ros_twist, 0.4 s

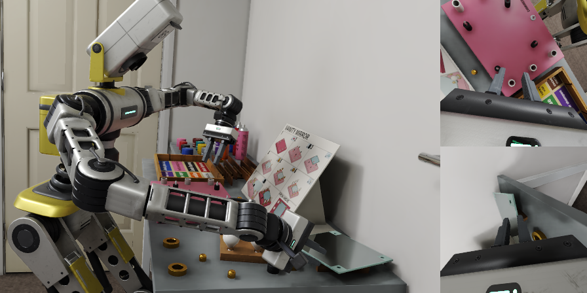R 652 -264 52, 67 58 -47, -36 -30 -88, 16. L 313 235 120, -19 -44 -88, -92 40 0, 36. Base. Camera 573 -1149 430, -16 97 -18, 98 18 8

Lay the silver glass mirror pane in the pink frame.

right_twist: {linear: {x: 0.012, y: 0.001, z: -0.021}, angular: {x: 0.03, y: -0.04, z: 0.00}}
right_gripper: {position: 0.016}
left_twist: {linear: {x: 0.000, y: 0.000, z: 0.000}, angular: {x: 0.00, y: 0.00, z: 0.00}}
left_gripper: {position: 0.036}
cmd_vel: {linear: {x: 0.000, y: 0.000}, angular: {z: 0.000}}
